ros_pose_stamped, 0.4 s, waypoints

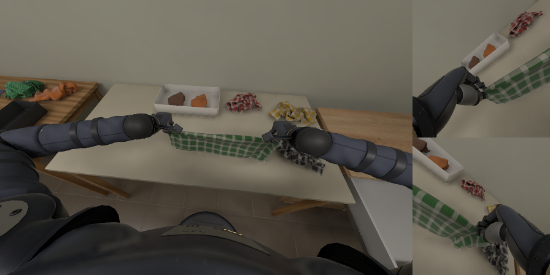R 476 -214 992, 12 0 -99, 99 3 12, 0, tips 13 43 124, 22 53 126, 1 51 126, -12 47 122, -27 49 109. L 464 218 989, 12 1 -99, -99 -3 -12, 0, tips 16 -40 125, 22 -56 127, 1 -53 126, -13 -47 121, -28 -49 110. Base. Head 8 55. Camera 122 10 1465, 57 8 -82, 14 -99 0
right_pose: {position: {x: 0.4761, y: -0.2139, z: 0.9924}, orientation: {x: 0.697, y: 0.715, z: 0.042, w: 0.046}}
right_gripper: {position: 0.0000}
right_thumb: {thumb_x: 0.0135, thumb_y: 0.0429, thumb_z: 0.1242}
right_index: {index_x: 0.0218, index_y: 0.0529, index_z: 0.1264}
right_middle: {middle_x: 0.0011, middle_y: 0.0514, middle_z: 0.1259}
right_ring: {ring_x: -0.0124, ring_y: 0.0466, ring_z: 0.1221}
right_little: {little_x: -0.0275, little_y: 0.0486, little_z: 0.1091}
left_pose: {position: {x: 0.4641, y: 0.2180, z: 0.9887}, orientation: {x: -0.717, y: 0.695, z: -0.040, w: 0.042}}
left_gripper: {position: 0.0000}
left_thumb: {thumb_x: 0.0156, thumb_y: -0.0398, thumb_z: 0.1252}
left_index: {index_x: 0.0223, index_y: -0.0564, index_z: 0.1270}
left_middle: {middle_x: 0.0008, middle_y: -0.0532, middle_z: 0.1262}
left_ring: {ring_x: -0.0128, ring_y: -0.0473, ring_z: 0.1214}
left_little: {little_x: -0.0276, little_y: -0.0493, little_z: 0.1097}
base: {forward: 0.0000, left: 0.0000, turn_left: 0.000}
head: {pan: 0.139, tilt: 0.960}

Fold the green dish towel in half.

right_pose: {position: {x: 0.5115, y: -0.2140, z: 1.0124}, orientation: {x: 0.698, y: 0.716, z: 0.016, w: 0.020}}
right_gripper: {position: 0.0001}
right_thumb: {thumb_x: 0.0207, thumb_y: 0.0825, thumb_z: 0.1004}
right_index: {index_x: 0.0187, index_y: 0.0262, index_z: 0.1134}
right_middle: {middle_x: 0.0046, middle_y: 0.0391, middle_z: 0.1187}
right_ring: {ring_x: -0.0124, ring_y: 0.0465, ring_z: 0.1221}
right_little: {little_x: -0.0276, little_y: 0.0486, little_z: 0.1091}
left_pose: {position: {x: 0.4988, y: 0.2229, z: 1.0087}, orientation: {x: -0.718, y: 0.696, z: -0.013, w: 0.016}}
left_thumb: {thumb_x: 0.0210, thumb_y: -0.0819, thumb_z: 0.1008}
left_index: {index_x: 0.0184, index_y: -0.0291, index_z: 0.1141}
left_middle: {middle_x: 0.0045, middle_y: -0.0397, middle_z: 0.1194}
left_ring: {ring_x: -0.0128, ring_y: -0.0474, ring_z: 0.1211}
left_little: {little_x: -0.0275, little_y: -0.0492, little_z: 0.1097}
base: {forward: 0.0000, left: 0.0000, turn_left: 0.001}
